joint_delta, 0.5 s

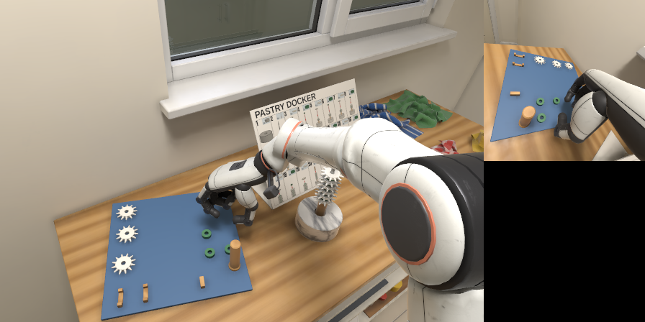R joints 10 28 96 30 60 -103, 660 33 81, -9 7 -99, 63 77 -1, 18, tips 24 39 154, 24 94 156, 9 62 105, -14 57 94, -30 55 85. Torso joints 453. Base. Camera 165 193 725, 71 -28 -65, -33 -94 4

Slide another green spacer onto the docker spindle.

R461538506548453477500t500499500i500500500m500500499l501500500 B500500500
